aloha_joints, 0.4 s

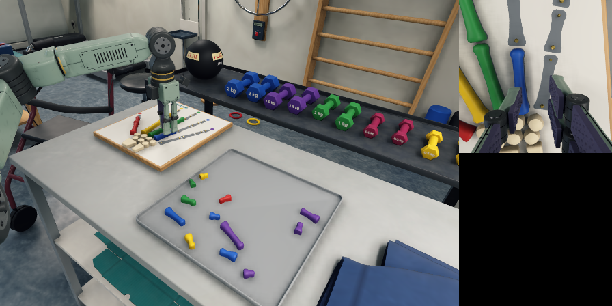R joints -60 100 81 90 80 98 -20, 755 136 70, 1 0 -100, -20 -98 -1, 28. Torso joints 567. Base. Camera 212 -480 511, 68 47 -55, 59 -80 5
[-1.051, 1.750, 1.418, 1.568, 1.397, 1.718, -0.343, 0.23, 0.567, 0.000, 0.000, 0.000]

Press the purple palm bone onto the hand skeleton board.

[-0.989, 1.768, 1.349, 1.808, 1.329, 1.734, -0.220, 0.25, 0.567, 0.000, 0.000, 0.000]
